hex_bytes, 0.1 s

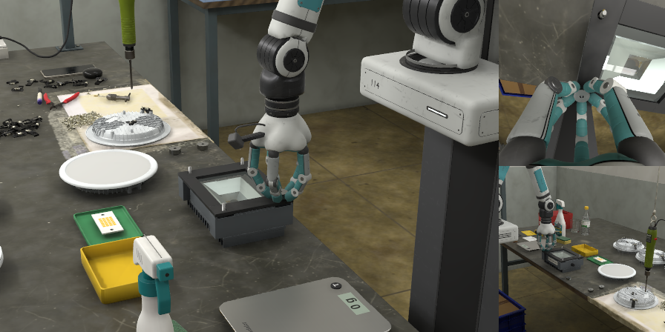R 55 627 1359, 0 100 0, 32 0 95, 22, tips 0 -19 146, 18 -6 147, 11 15 147, -11 15 147, -18 -6 147. Camera 716, 0 39 92, 100 0 0

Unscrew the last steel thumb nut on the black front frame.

80A8047F87FF80058CF69800800800800800800800800800800800800800800800
